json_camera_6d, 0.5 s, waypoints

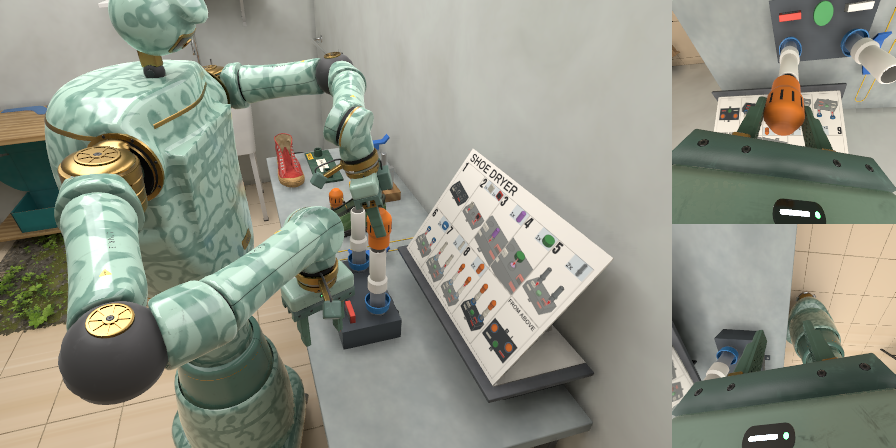R -24 185 708, 4 82 57, -86 32 -39, 52. L 88 -3 810, 32 80 52, 10 -57 82, 48. Base. Camera 772, -5 -82 -57
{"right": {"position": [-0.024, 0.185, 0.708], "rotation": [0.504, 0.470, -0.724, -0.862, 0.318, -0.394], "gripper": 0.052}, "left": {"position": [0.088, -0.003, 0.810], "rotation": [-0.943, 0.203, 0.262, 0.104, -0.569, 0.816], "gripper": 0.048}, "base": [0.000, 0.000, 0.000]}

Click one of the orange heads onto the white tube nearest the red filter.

{"right": {"position": [-0.024, 0.185, 0.708], "rotation": [0.504, 0.470, -0.724, -0.862, 0.318, -0.394], "gripper": 0.052}, "left": {"position": [0.088, 0.001, 0.812], "rotation": [-0.943, 0.203, 0.262, 0.105, -0.567, 0.817], "gripper": 0.038}, "base": [0.000, 0.000, 0.000]}
